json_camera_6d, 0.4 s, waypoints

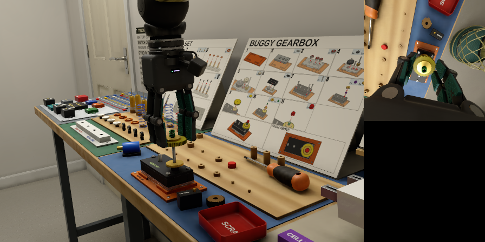R -18 22 688, 6 97 24, -87 17 -47, 48. Camera 291, -6 -97 -24
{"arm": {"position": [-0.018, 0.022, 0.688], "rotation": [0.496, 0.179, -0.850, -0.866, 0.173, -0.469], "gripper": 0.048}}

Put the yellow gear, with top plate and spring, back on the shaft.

{"arm": {"position": [-0.016, 0.030, 0.689], "rotation": [0.496, 0.179, -0.849, -0.866, 0.173, -0.470], "gripper": 0.044}}
